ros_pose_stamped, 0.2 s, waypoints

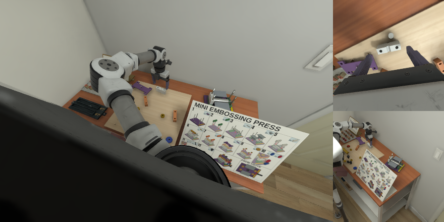R 776 289 83, 0 0 -100, -17 -99 0, 96. Base. Head 22 56. Camera 236 27 641, 52 21 -83, 37 -93 0
pose: {position: {x: 0.7765, y: 0.2887, z: 0.0831}, orientation: {x: 0.996, y: -0.087, z: -0.001, w: 0.001}}
gripper: {position: 0.0959}
base: {forward: 0.0000, left: 0.0000, turn_left: 0.000}
head: {pan: 0.383, tilt: 0.978}

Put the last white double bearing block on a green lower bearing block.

pose: {position: {x: 0.7755, y: 0.2883, z: 0.0681}, orientation: {x: 0.997, y: -0.082, z: -0.001, w: 0.001}}
base: {forward: 0.0001, left: -0.0001, turn_left: -0.001}
